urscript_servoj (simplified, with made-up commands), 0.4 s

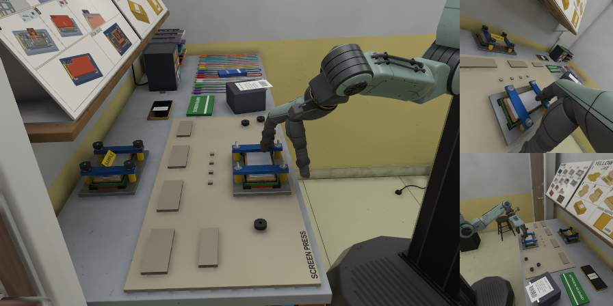R joints -14 3 105 -40 -105 82, 507 -28 79, 1 -2 -100, 18 -98 2, 115, tips 19 -10 148, 31 122 150, 8 125 150, -14 48 80. Torso joints 731. Base. Camera 853 602 504, -28 -82 -50, -94 34 -3
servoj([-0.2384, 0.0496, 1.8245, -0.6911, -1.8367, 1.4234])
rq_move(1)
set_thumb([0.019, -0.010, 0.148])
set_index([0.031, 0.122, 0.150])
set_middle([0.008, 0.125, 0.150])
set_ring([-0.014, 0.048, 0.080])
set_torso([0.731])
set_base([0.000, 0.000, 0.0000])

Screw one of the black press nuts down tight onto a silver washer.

servoj([-0.2642, 0.0632, 1.8187, -0.6934, -1.8073, 1.3616])
rq_move(71)
set_thumb([0.019, 0.008, 0.149])
set_index([0.030, 0.106, 0.150])
set_middle([0.008, 0.108, 0.150])
set_base([0.000, 0.000, 0.0006])
